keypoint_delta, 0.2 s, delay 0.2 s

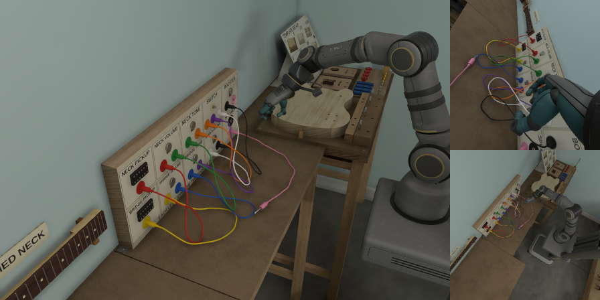R 136 586 1106, -12 98 18, -90 -3 -43, 23, tips 13 14 91, 13 64 92, 5 37 62. Base. Camera 797, -1 53 84, 100 2 0

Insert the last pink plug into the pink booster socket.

R501553480504507441489498466t500500500i500500500m500500500 B500500500
